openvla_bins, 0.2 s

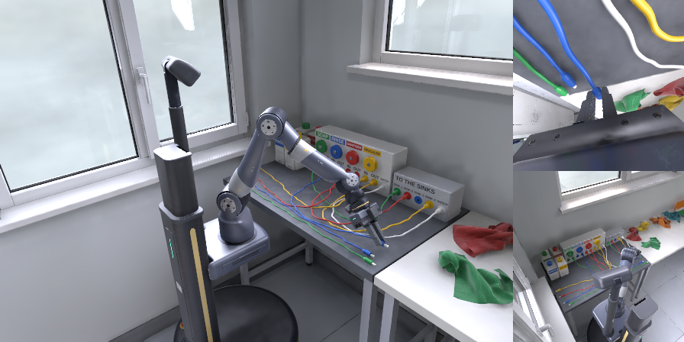R 422 238 1244, 46 88 -16, 77 -30 56, 14. Base. Camera 812, -6 -90 -42

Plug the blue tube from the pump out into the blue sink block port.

144 109 141 131 99 133 1 128 128 128
